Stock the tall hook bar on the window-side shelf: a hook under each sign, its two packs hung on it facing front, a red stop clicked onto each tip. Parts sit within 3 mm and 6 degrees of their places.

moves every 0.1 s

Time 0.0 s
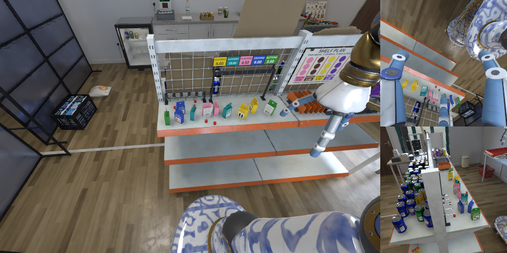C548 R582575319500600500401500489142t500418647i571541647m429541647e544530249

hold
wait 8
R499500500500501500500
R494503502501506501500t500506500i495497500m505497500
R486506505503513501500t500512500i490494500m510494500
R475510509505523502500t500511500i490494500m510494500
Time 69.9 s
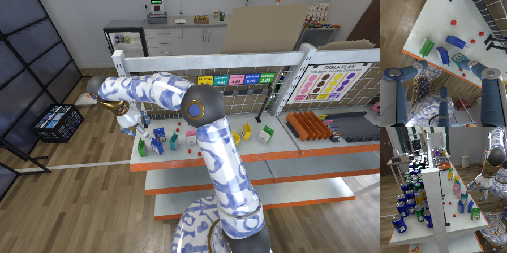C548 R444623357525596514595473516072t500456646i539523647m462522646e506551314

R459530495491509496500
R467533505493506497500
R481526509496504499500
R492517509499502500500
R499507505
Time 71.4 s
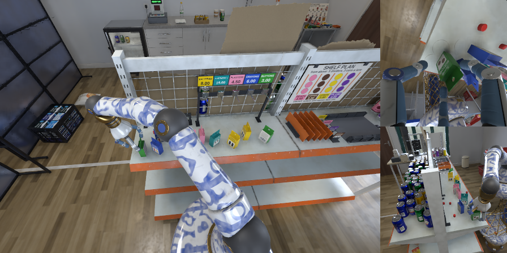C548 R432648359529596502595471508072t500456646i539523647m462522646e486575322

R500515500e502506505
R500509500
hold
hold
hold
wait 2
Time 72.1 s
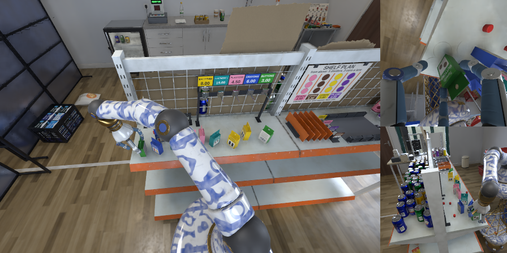C548 R432651359529596502595471508072t500456646i539523647m462522646e486576323

R501501499t500505494i496497495m505498494
R501502499
Rt500505494i496497494m504498494
Rt500505494i496498494m503498494
Rt500504497i498499499m501499500
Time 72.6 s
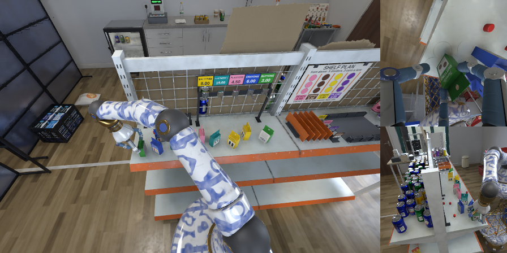C548 R432652359529596502595471508059t500463639i533519640m467519639e486576323

R500500500t500501502i496499501m504498501
Rt500502503i493497501m507496500
R500499500t500503501i492496499m508496498
R500495500t500503500
R501490499t500502500
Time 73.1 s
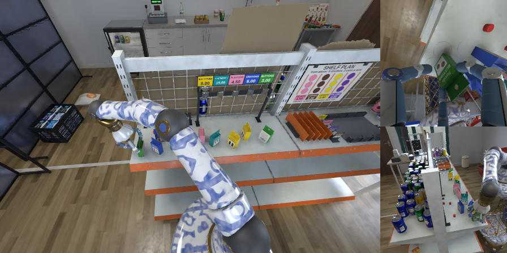C548 R432651359529596502595471508053t500467639i532516641m469516639e486576323

R505481494500499500500
R509474487500498500500
R517470476499496501500
R525468467499494501500
R530468461499494501500e537457482
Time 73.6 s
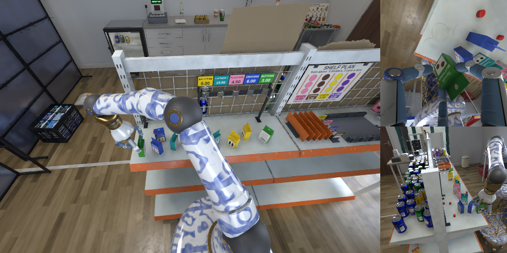C548 R439637349527596504595473514052t500468640i532516641m469516639e497560318

R532469460498493501500
R536472467498492500500
R541476475498490500500
R549483489498488501500
R555488501498486501500e542474465
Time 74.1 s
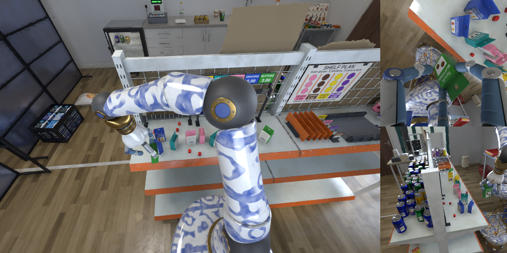C548 R461624334523597508592475532052t500468640i532516641m469516639e519539301

R559490508498485501500e536478460
R560491510499484500500e525480448
R560491509499484500500
R560491509499484501500
R560492510499484501500
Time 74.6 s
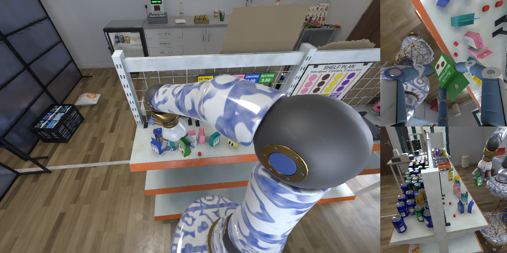C548 R493619339518598513579478558052t500468640i532516641m469516639e527529270

R560492510499484500500
R560491510499484500500
R560491510500484500500
R560492509501484499500
R560492509501484499500
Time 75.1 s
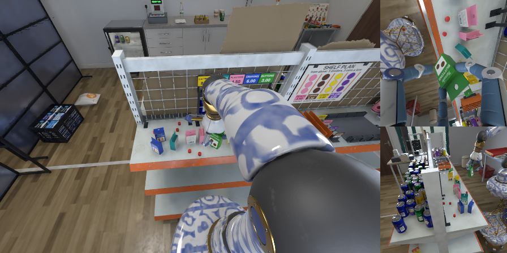C548 R526615345511598518558479579052t500468640i532516641m469516639e523529256

R560492510501484499500
R561492511501484498500
R561492510501484498500
R560493510501484499500
R560493510502483499500
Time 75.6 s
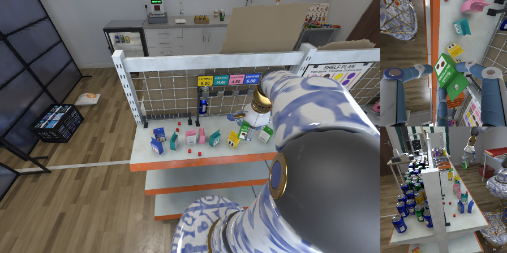C548 R559610350505597523531477592052t500468640i532516641m469516639e530529262

R560494511502484498500
R556496514501485498500
R551500520501486498500
R542508531502488499500
R533516540502491499500
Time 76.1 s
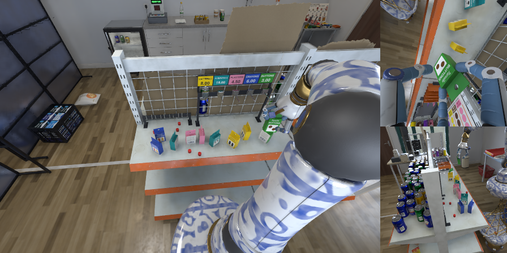C548 R588609361499596526505474596052t500468640i532516641m469516639e544531278

R526522547501492498500e535517541
R522524550502493498500
R518522549502494499500
R514518545502495499500
R508512533502497499500
